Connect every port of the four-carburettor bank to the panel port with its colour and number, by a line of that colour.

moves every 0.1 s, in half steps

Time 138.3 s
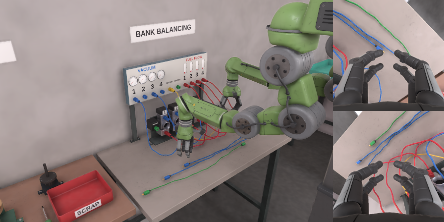C526 R580657567501600499400501499023t518480647i518519646m482519646r482480646e634597513 L514678501501600500466500406023t519520646i518480647m482480647r482520647e566609445

R527544469500540500500 L442512448498466501500
R529544467500540500500 L444510448498466501500
R529542469500538500500 L442510448501466502500
R529544469500538500500 L444512448501466502500
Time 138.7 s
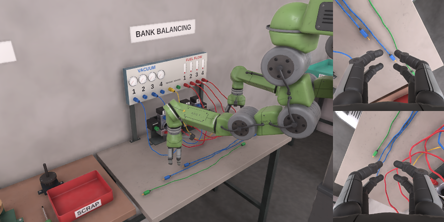C526 R586668560500600499405501531023t518480647i518519646m482519646r482480646e640601507 L500681489501600500494500400023t519520646i518480647m482480647r482520647e561609444

R527544469500538500500 L444510448499466503500
R527544469502538499500 L444510450499466503500
R525546470502538499500 L442512450499466503500
R525546470500538500500 L442514448500466500500
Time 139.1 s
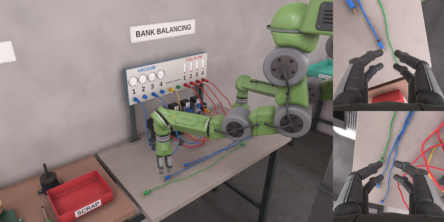C526 R591678554500600500418500557023t518480647i518519646m482519646r482480646e645604502 L487684478501600500519500402023t519520646i518480647m482480647r482520647e555609443

R525546470500540500500 L442512448500466500500
R524546471500540500500 L444514450501468502500
R520546474500538500500 L451518456499468503500
R519542476500536500500 L462522463499466503500
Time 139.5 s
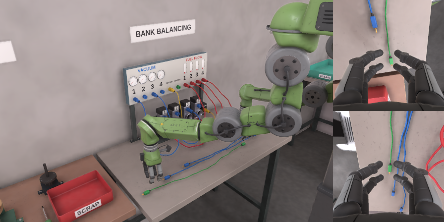C526 R595688548501600500437501578023t518480647i518519646m482519646r482480646e650606497 L475688468501600500542500409023t519520646i518480647m482480647r482520647e546609442

R514530485501530502500 L478522478499472503500
R507520491501522502500 L493518492501480502500
R506510498500512500500 L502510499
hold
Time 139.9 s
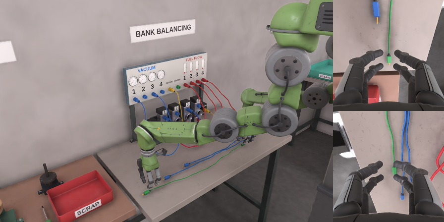C526 R597691547500600500449500586023t518480647i518519646m482519646r482480646e651607496 L473692467500600500553500415023t519520646i518480647m482480647r482520647e544609442

R502498499
L503498501
hold
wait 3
R503500501
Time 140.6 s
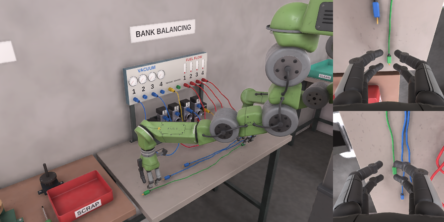C526 R596691546500600500448500586023t518480647i518519646m482519646r482480646e651607496 L473692467500600500553500415023t519520646i518480647m482480647r482520647e544609442

R503500503 L503498501
hold
L503498501
R502500499
hold
R500500500 L502500499
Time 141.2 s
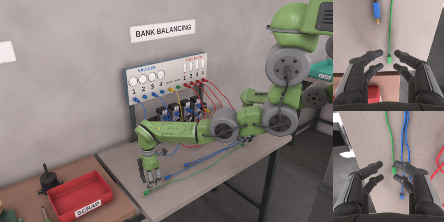C526 R597692547500600500448500586023t518480647i518519646m482519646r482480646e651607496 L473692467500600500553500415023t519520646i518480647m482480647r482520647e544609442

R498508505500496500500 L504508499498496501500
R495518510500494500500 L504520499498494501500
R494534513503492501500 L503534497500492500500
R495546510503492501500t500503500i500498500m500498500r500502500 L503542497500494500500t500498500i500503500m500503500r500497500
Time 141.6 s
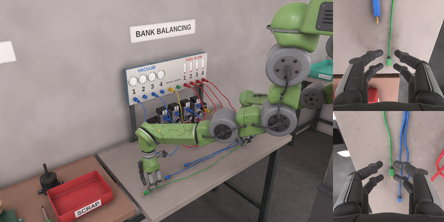C526 R595696549500600500445500584023t518480647i518519646m482519646r482480646e649609498 L474696467500600500556500417023t519520646i518480647m482480647r482520647e543611442

R498540505500494500500t500506500i500496500m500495500r500505500 L504536499500496500500t500496500i500505500m500506500r500494500
R501524502i500496500 L502522499t500496500i500505500
R502512499t500506500i500496500m500495500r500505500 L502508499t500496501i500506500m500506500r500494500
Rt500506500i500496500m500495500r500505500e506522494 L504500499501500502500t500496501i500506500m500506500r500494500
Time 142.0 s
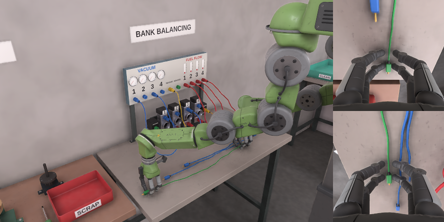C526 R595702550500600500443500582014t518486647i518516646m482515647r482485646e647611500 L473702467501600500557499418014t519516647i518485647m482486647r482514647e542612443

R504500499i500496500m500495500r500505500 Lt500495500i500506500m500506500r500494500
Rt500506500i500496500m500499500r500505500 Lt500494499i500506499m500501499r500500499
Rt500506500i500496501r500500499 Lt500494500i500506500r500500499
Rt500506499i500496500m500500499r500500499 Lt500495500i500505500
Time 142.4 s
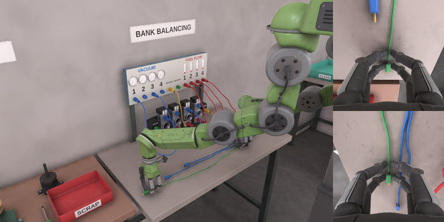C526 R595702550500600500443500582003t518493647i518511647m482514647r482487647e647613500 L474702467500600500557500418001t519509647i518492647m482486647r482514647e542612443

Rt500506499i500495500 Lt500495500i500505500
Rt500506499i500494499 Lt500494500i500506500
Lt500493499i500507499
Rt500507497i500491497m500493498r500507498 Lt500496498i500504498m500502499r500498499
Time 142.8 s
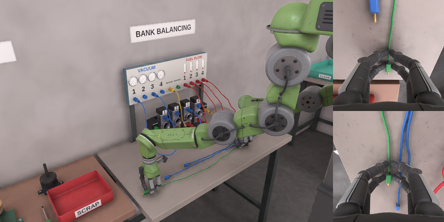C526 R595701550500600500443500582000t518494648i518511648m482514646r482486646e647613500 L474701467500600500557500418000t519508649i518493649m482486647r482514647e542612443

Rt500518490i500475487m500477490r500522490 Lt500485493i500520490m500518493r500482493
R502502499t500527483i500463476m500465480r500535480 Lt500475485i500534478m500531483r500468483
R502490499t500530480i500459472m500462476r500537476 L502490499t500469480i500542469m500539475r500460475
R502476499 L502476499
